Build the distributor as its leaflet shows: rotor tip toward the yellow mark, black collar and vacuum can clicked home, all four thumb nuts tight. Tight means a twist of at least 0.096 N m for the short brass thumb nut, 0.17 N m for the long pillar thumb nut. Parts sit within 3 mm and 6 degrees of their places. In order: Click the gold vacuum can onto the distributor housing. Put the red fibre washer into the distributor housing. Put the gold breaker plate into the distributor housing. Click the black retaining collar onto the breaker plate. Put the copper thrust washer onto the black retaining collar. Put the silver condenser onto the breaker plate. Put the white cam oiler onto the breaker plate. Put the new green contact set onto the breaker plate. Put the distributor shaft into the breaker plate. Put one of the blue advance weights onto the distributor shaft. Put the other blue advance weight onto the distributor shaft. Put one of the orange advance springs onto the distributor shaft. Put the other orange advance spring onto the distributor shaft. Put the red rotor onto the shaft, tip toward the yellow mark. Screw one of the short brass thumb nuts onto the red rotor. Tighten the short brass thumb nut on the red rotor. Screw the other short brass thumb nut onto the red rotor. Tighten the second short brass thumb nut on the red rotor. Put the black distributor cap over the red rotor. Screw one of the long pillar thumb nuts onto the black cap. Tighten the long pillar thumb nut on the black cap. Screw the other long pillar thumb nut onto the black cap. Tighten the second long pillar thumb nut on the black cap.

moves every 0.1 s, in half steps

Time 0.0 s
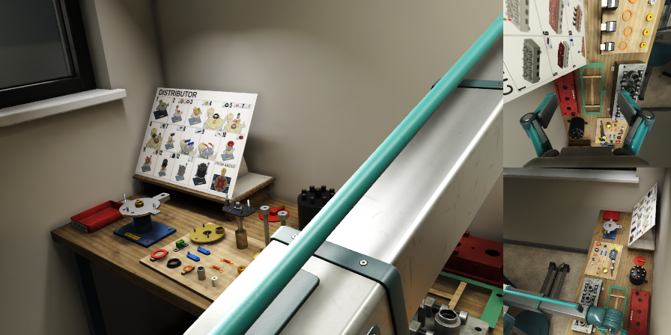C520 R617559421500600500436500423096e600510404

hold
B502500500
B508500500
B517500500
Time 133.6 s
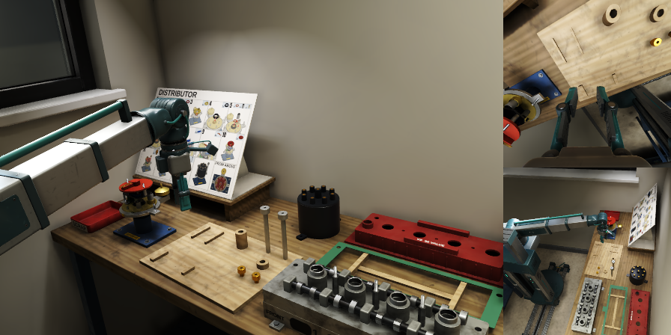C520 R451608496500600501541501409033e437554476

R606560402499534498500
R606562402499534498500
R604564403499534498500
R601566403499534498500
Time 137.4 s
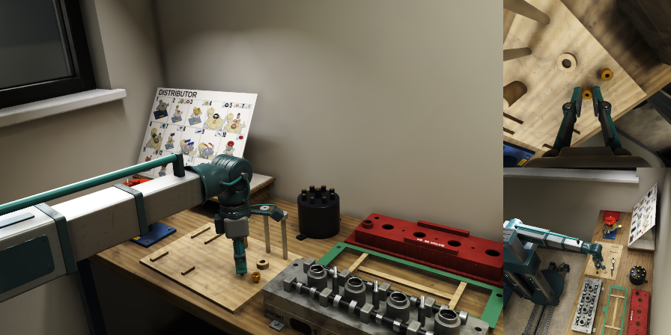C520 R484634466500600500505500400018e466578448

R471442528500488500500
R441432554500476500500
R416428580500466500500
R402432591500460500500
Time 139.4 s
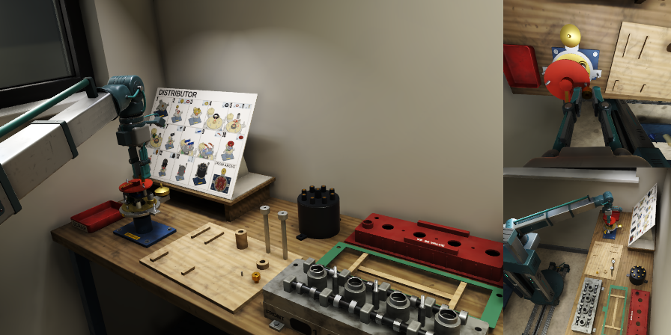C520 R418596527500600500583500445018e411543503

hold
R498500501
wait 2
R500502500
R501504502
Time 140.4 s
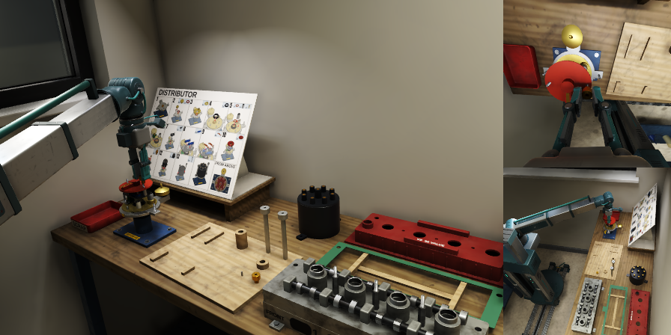C520 R418597528500600501584500445018e411544504

hold
hold
hold
hold
R500506500
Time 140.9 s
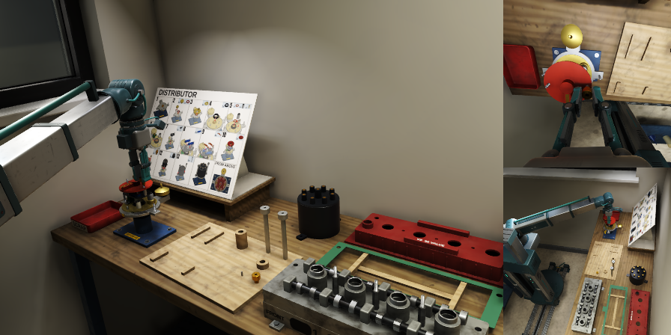C520 R418598528500600501584500445018e411545504

R500508500500508500504
R500510500500548500500
R500506500500596500500
R500504500500634500500
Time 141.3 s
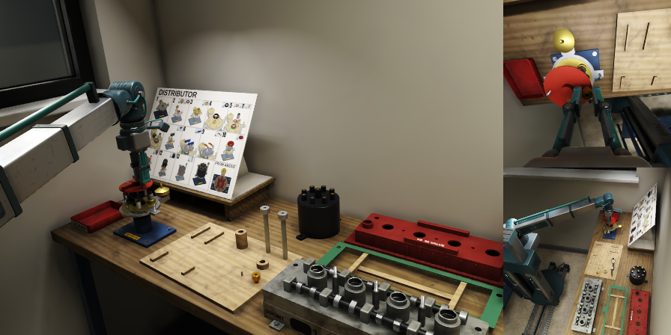C520 R418599528500600501565501424018e411546504

R500502500500654500500
R500504500497660500500
R498504501498664501500
R498504501498664501500
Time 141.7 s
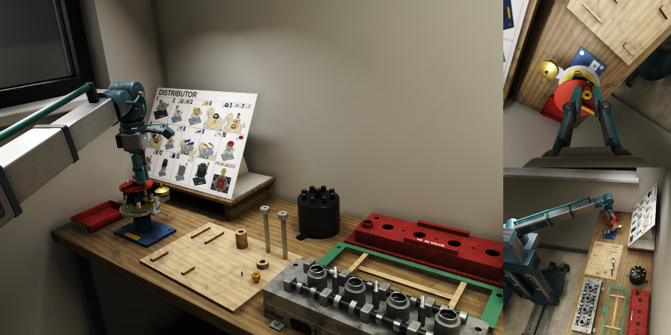C520 R418600528500600500486500401018e411547504

R498502501500664500500
R500502503500664500500
R500502503500664500500
R500502503500664500500
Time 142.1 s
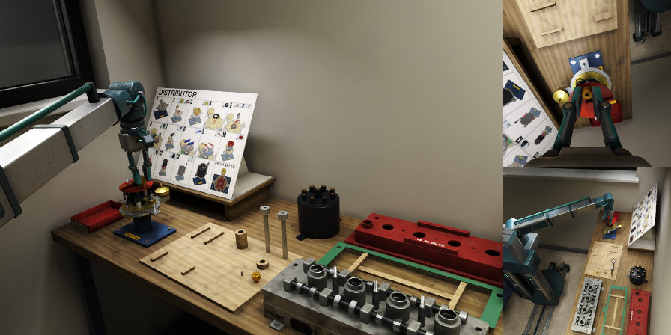C520 R418600528500600500415500448018e410547504

R500502503500664500500
R500502503500666500500
R500502503500666500500
R501502502502666499500
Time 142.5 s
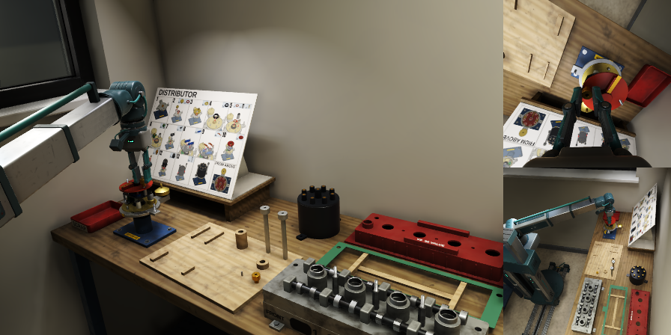C520 R418600528500600499406500533018e411547505

R501502502502664499500
R500502500502664499500
R500502500502664499500
R500502500502664499500
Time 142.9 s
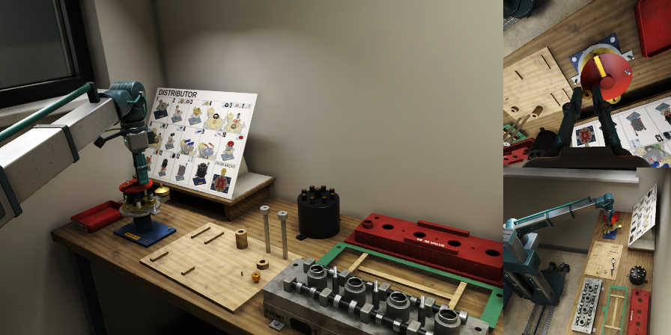C520 R418600528500600499465501594018e411547504

R501502502500664500500
R501502502500666500500
R501502502500666500500
R498502501502666499500
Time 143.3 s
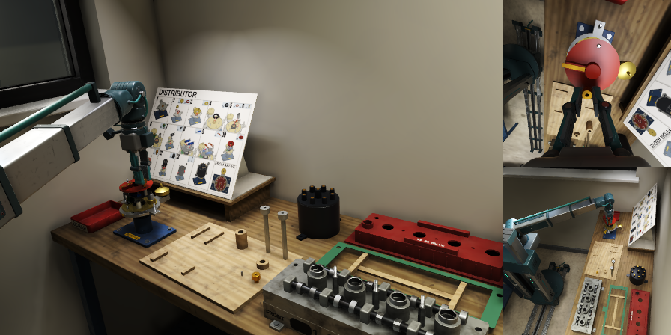C520 R418600528499600499550501587018e411547505

R498502501502664499500
R498502501502664499500
R500502500502656499500
R500502500502616499500
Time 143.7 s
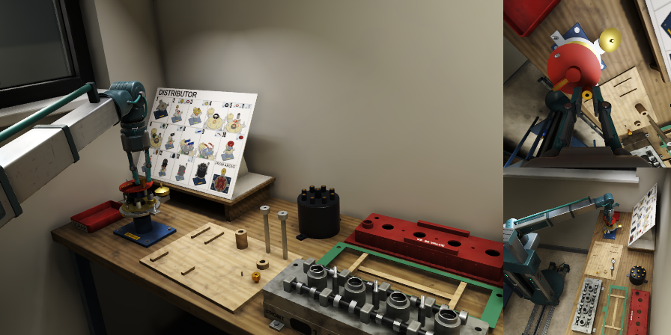C520 R418600528500600500598500519018e411547504

hold
R501502502500530500500
hold
hold
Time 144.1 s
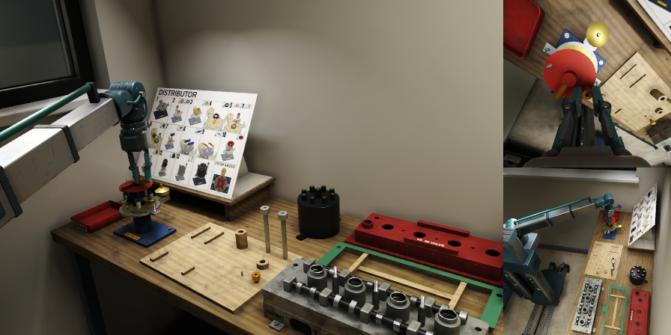C520 R418600528500600500600500499018e411547504

hold
R498498501500452500510
R498494501500404500507
R498492501500362500500
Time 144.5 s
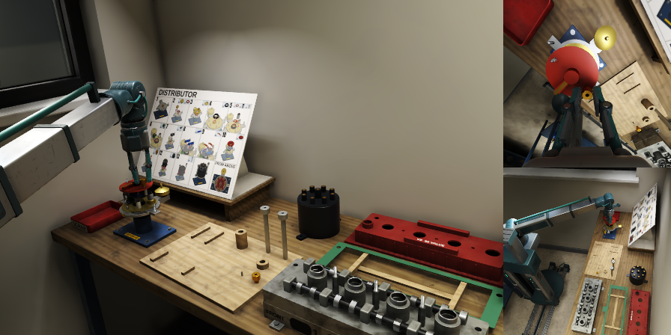C520 R418599528500600500597500526025e411547504

R500494500500346500500
R500496500500340500500
R500500500500338500500
R500500500500338500500
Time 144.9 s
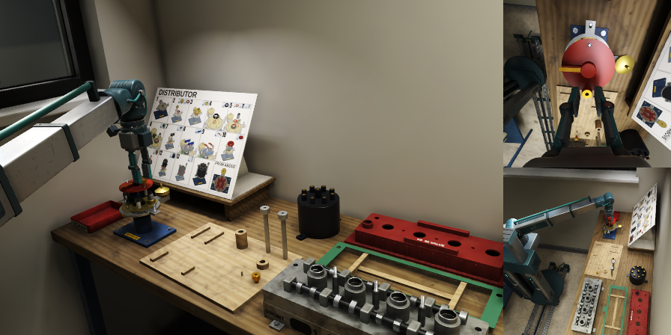C520 R418599528500600500544500590025e411546505

R500500500500338500500
R500500500500338500500
R500500500500336500500
R500500500500336500500
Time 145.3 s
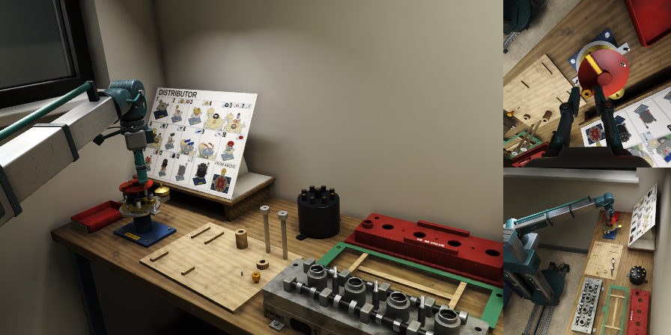C520 R418599528500600500460500592025e411546504

R500500500500336500500
R500500500500338500500
R500500500500338500500
R500500500500338500500
